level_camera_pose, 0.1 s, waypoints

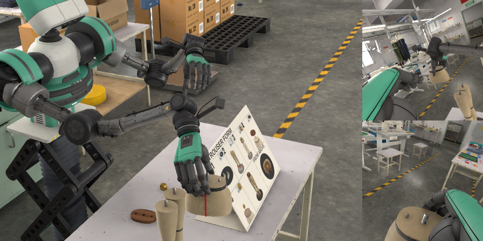R 44 720 1064, 37 89 -28, -28 -18 -94, 61, tips 16 8 125, 20 84 125, 4 85 125, -12 84 122, -27 81 109. L 5 642 1492, -17 78 -60, -28 55 79, 96, tips 15 12 123, 21 -106 124, 4 -106 125, -13 -107 122, -28 -104 102. Base. Camera 1103, -2 45 89, 100 3 0
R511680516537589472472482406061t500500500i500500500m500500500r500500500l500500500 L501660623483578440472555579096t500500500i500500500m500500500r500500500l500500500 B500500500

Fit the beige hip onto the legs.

R511680517537589472474482405046t502531495i500483498m500492499r501495500l500501500 L501660624483578439472555579096 B502483493
